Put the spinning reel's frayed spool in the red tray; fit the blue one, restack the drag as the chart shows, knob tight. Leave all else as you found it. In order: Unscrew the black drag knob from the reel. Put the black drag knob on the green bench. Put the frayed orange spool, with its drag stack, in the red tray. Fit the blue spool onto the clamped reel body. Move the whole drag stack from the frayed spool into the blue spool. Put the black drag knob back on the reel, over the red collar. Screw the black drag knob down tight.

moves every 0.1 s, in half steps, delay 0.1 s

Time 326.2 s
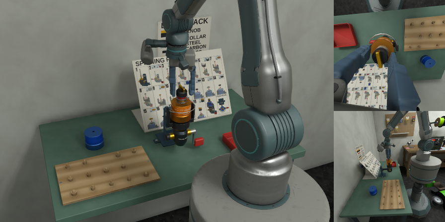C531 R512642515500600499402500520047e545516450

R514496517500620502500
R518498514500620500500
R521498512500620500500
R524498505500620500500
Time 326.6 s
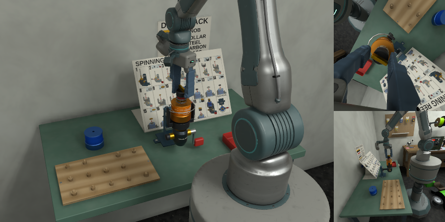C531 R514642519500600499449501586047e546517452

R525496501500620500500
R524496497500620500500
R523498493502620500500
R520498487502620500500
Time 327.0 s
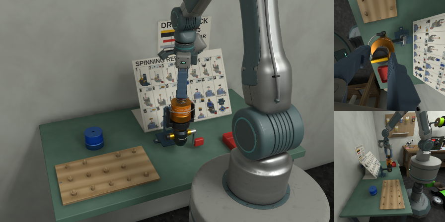C531 R519642519500600500530501595047e548516451

R516498482500612500500
R509498486500574500500
hold
R502498498500504500500
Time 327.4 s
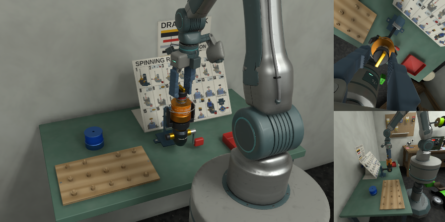C531 R521642517500600501581500559047e549515449

hold
hold
R502498498500500500481
R500498498500492500500
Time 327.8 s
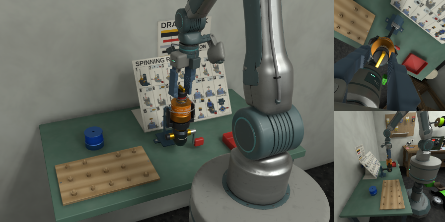C531 R521642517500600500581500559047e549515449

R494498501500454500500
R491496506500410498500
R487496505500384498500
R484496504500378500500
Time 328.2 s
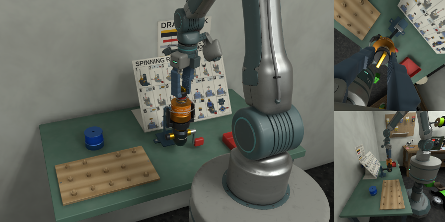C531 R520642518501600500552500586036e548516450

R484496500500380500500
R483496496500380500500
R484496491500380500500
R485496487500380500500
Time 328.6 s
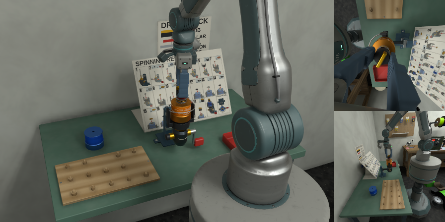C531 R516642518501600500471500596036e546516451

R488496484500380500500
R490496482500380500500
R495496479500380500500
R497496478500380500500
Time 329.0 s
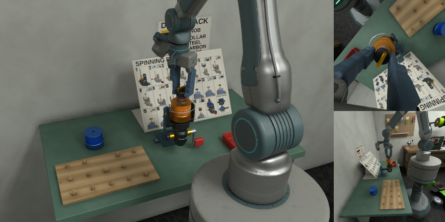C531 R513642516500600500409500542036e546516449

R503496477500380498500
R507496478500380498500
R510496479500380498500
R514496480500380498500
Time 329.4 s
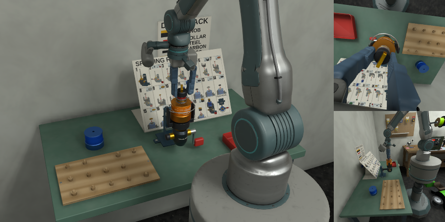C531 R513642512500600501408500461036e547515447

R517496484500380498500
R520496487499380496500
R523496491501380496500
R523496495502380498500
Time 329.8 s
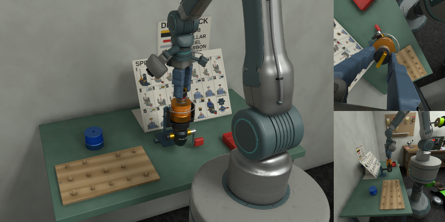C531 R516642510499600499468499405036e548514445

R522496499502380498500
R521496503502380498500
R520496506503380497500
R519496510503380497500
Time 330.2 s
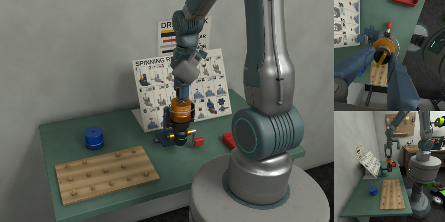C531 R519642510499600499549499413036e549514445

R515496513503380497500
R512496516504380499500
R508496517504380499500
R504496516504388499510
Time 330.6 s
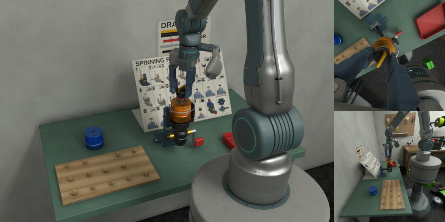C531 R522642513500600499597500478036e549514447

R502496510502426500500
hold
hold
hold
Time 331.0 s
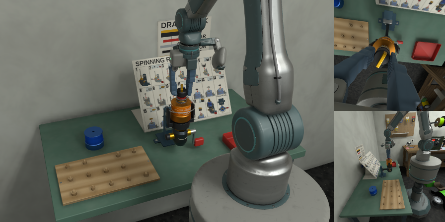C531 R522642515500600499598500521036e549515448

hold
R502498498502508500500
R506498490502544500500
R509498484500584502500
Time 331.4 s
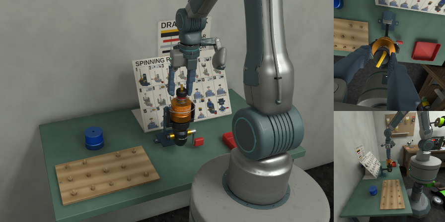C531 R522642515501600500599500517046e549515447

R505498478500608502500
R499498478500612502500
R491498479500612500500
R487498480498612500500
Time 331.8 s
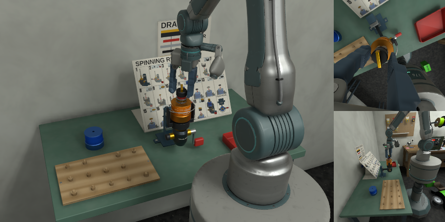C531 R522642511500600500585500447046e550514444

R484498483498612502500
R483498487500612502500
R480496492500612502500
R479498497500614502500
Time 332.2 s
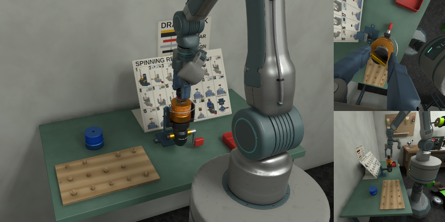C531 R519642508501600500523500403046e549514444

R480498502498614502500
R480498504498612502500
R483496508500612502500
R486498511500612502500
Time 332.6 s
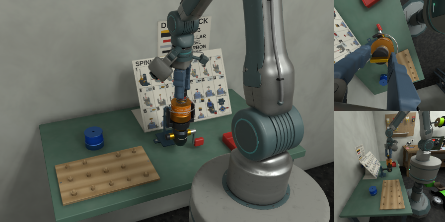C531 R514642509500600500447500415046e547514445

R491498514500612502500
R496498517500606502500
R500496510500570500500
hold
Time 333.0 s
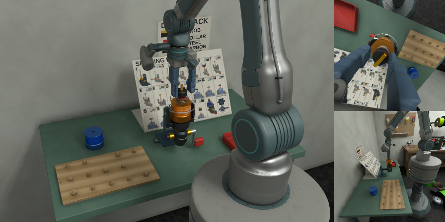C531 R512642513500600500403500474046e546515448

hold
R502498498
hold
R502498500500500500481
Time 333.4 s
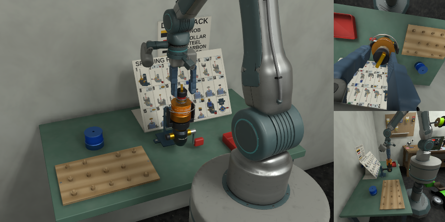C531 R513642513500600500402500479046e546515448

hold
R505498495500474502500
R510498488502428502500
R511496485502392500500
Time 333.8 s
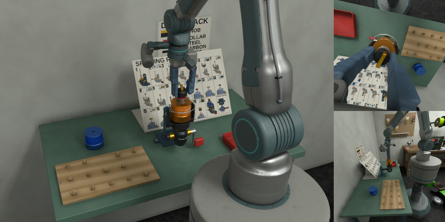C531 R513642512500600500409500459036e546515447

R515496484500378498500
R518496488500376498500
R521494491500376498500
R521494495502376498500
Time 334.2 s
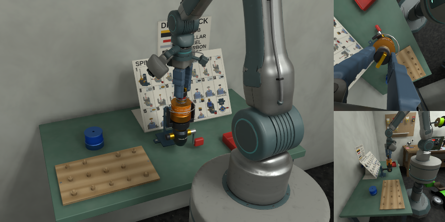C531 R516642510499600500471499404036e548514445

R520494500502376498500
R521494501502376498500
R520494506503376497500
R516492509503376497500
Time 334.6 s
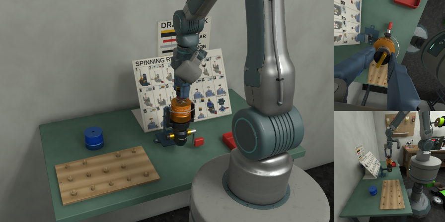C531 R520642510499600499553500415036e550514445

R513492511503376497500
R510492510503402497500
R507496505502448500500
R502498502500484500500
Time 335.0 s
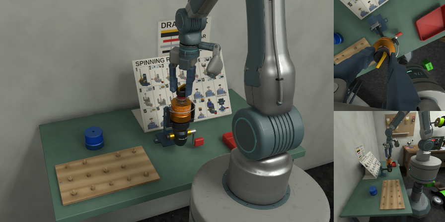C531 R522641512500600500594500466036e550514445

R502498498
hold
hold
hold
R502490498
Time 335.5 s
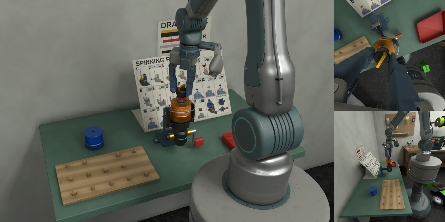C531 R522641512500600500594500467036e550514445

R502482498
R502472498
R504466499
R512456510
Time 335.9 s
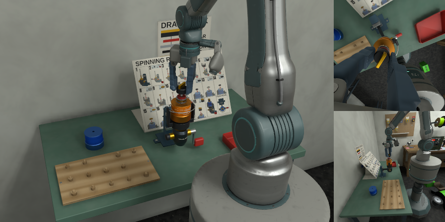C531 R522637512500600500594500467036e551513443

R527454527
R550470556500502500500
R569498579
R574536582
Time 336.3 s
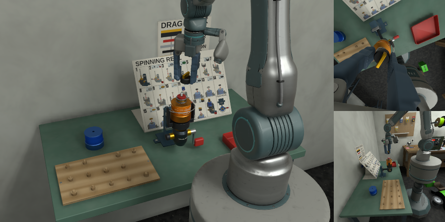C531 R528630520500600500594500466036e553514446

R565568571
R549594553
R537610539
R530618532
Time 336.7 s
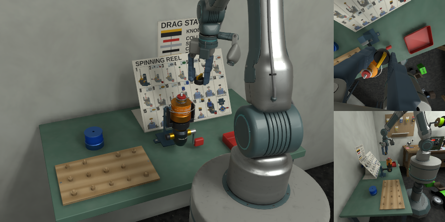C531 R540645534499600499594500466036e554521464

R529620530502502500500
R530618532
R530618532
R527620531
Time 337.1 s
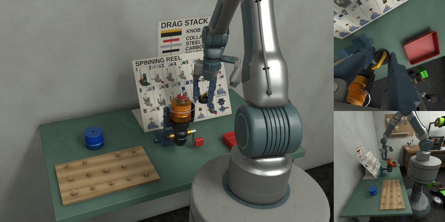C531 R546669540499600499594500465036e554533482

R527620529
R519618522
R513612513
R505592505
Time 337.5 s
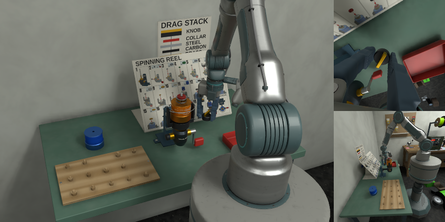C531 R551693546499600499594500465036e555549498

R502568500
R500540498
R499520496
R500506498
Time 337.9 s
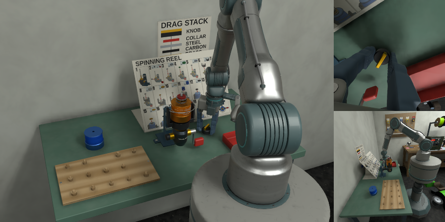C531 R551706546500600500594500465036e555556503

R500504498
hold
hold
hold
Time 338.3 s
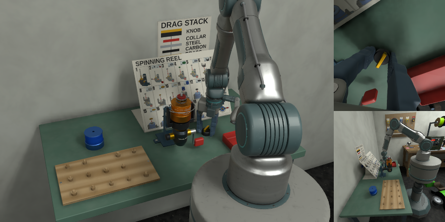C531 R551707546500600500594500465036e555556503

R500498498502500500513
hold
hold
hold
hold
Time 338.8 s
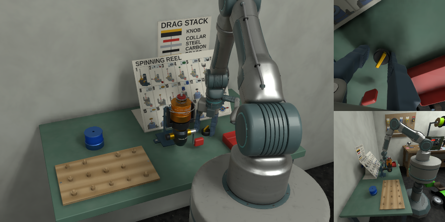C531 R551707546500600500594500465049e554556503

R502498498
hold
R505494497
R505484497
R503468497
R502448498
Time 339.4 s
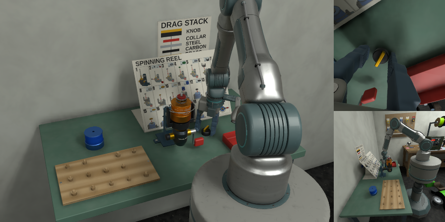C531 R552705546500600500594500465049e555555503

R500428498500502500500
R495406495500518500503
R485386489498542500503
R478374482498568500505
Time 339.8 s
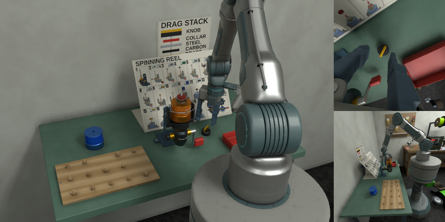C531 R551687545500600500588500453052e555542492

R471372480498588500500
R468372478500598500505
R467372479498602502500
R466372477498602502503
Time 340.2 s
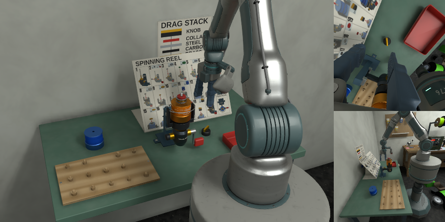C531 R545662542500600501543501410058e553528475

R467372479498602502500
R466382477498602500503
R466402477498604502500
R466432477498604502504
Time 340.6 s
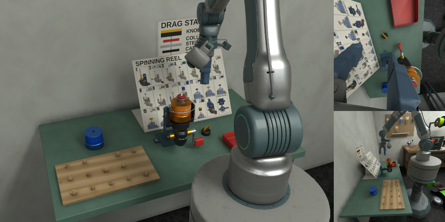C531 R538639537500600500473501404064e553519460

R467456479498604502500
R467474479498604502503
R467484479500604502500
R466490475500604502503
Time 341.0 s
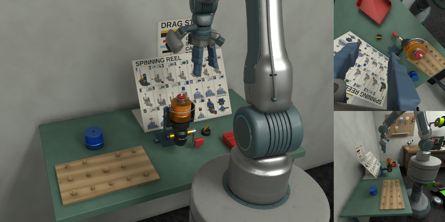C531 R531632534500600500416500446071e552517455

R466494477500604502500
R466496477500604502504
R466500477498606502500
R466502477498606502503
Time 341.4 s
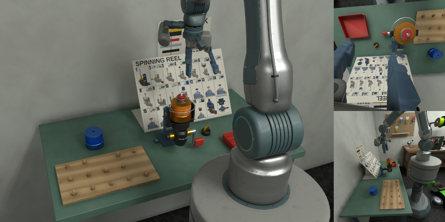C531 R524632529500600500401500516078e550516452

R468504476500604502500
R468512476500604500503
R466520477500604502500
R471544480500590502500
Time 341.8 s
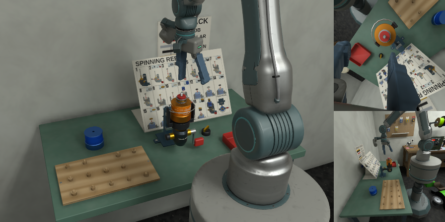C531 R517635525500600500437500578084e547516452

R480572486500566502500
R490584492500538500500
R497576495500516500500
R501552496500504500497
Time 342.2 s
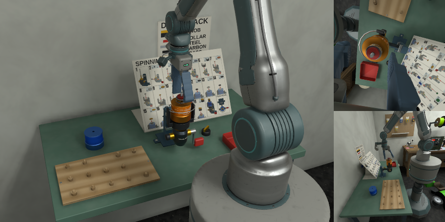C531 R514650524500600500465500594084e543520459

R504532491500500502497
R505514493
hold
hold
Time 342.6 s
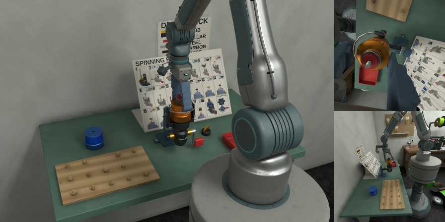C531 R514654523500600500465500594081e542521461

hold
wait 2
R501498496500500500495
R501496496500500500478
R501496496
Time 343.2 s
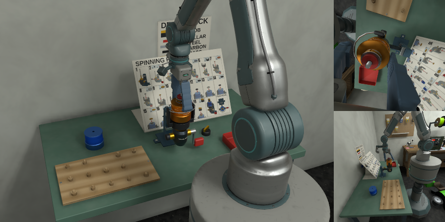C531 R514654522500600500465500594071e542521461

hold
hold
hold
R502488498
R502478498
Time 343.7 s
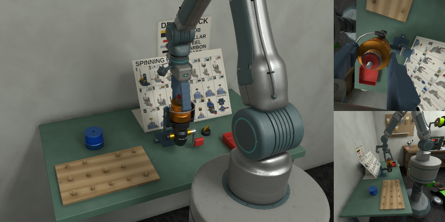C531 R514654522500600500465500594071e542521461

R502464498
R502452498
R503442497
R503438497
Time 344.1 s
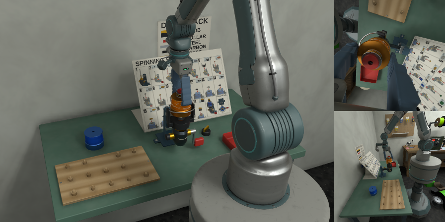C531 R514646522500600500465500594071e544518456

R502444498
R502454498
R502468498
R502476498
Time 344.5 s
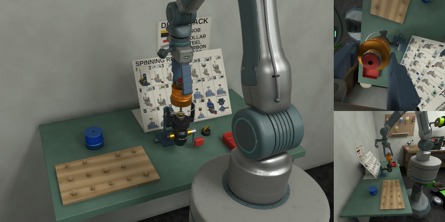C531 R514637522500600500465500594071e546516451

R502486498
hold
hold
R502492498
R503488497
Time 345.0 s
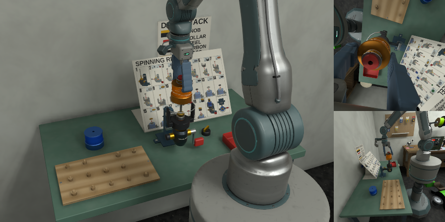C531 R514636522500600500465500594071e547516451

R503488497
R503492495
R504496491
R505496487
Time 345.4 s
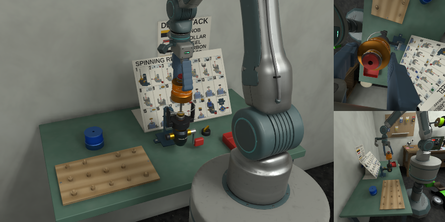C531 R514635522500600500465500594071e547516450

R507496484498500498500
R508498480
R509498477
R511498475
